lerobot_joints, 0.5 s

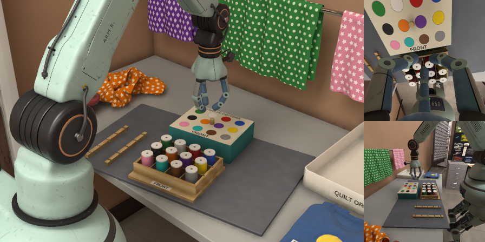R joints -6 27 100 -1 45 127, 492 55 952, 0 0 -100, -51 -86 0, 24, tips 0 -21 146, 16 10 146, -17 10 146. Torso joints 286. Base. Camera -447 -712 1603, 64 59 -50, 68 -74 0
{"j1.pos": -6.2, "j2.pos": 27.5, "j3.pos": 100.1, "j4.pos": -1.0, "j5.pos": 45.2, "j6.pos": 127.4, "grip.pos": 17, "thumb_x.pos": 0.0, "thumb_y.pos": -21.2, "thumb_z.pos": 146.3, "index_x.pos": 16.2, "index_y.pos": 9.6, "index_z.pos": 146.0, "middle_x.pos": -17.0, "middle_y.pos": 9.7, "middle_z.pos": 146.1, "t1.pos": 286.1, "forward.pos": 0.0, "left.pos": 0.0, "turn_left.pos": 0.0}

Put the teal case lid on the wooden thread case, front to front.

{"j1.pos": -8.3, "j2.pos": 39.1, "j3.pos": 87.1, "j4.pos": -1.2, "j5.pos": 46.2, "j6.pos": 129.6, "grip.pos": 20, "thumb_x.pos": 0.0, "thumb_y.pos": -22.3, "thumb_z.pos": 146.8, "index_x.pos": 18.7, "index_y.pos": 11.3, "index_z.pos": 147.0, "middle_x.pos": -19.1, "middle_y.pos": 11.0, "middle_z.pos": 147.0, "t1.pos": 286.1, "forward.pos": 0.0, "left.pos": 0.0, "turn_left.pos": 0.0}
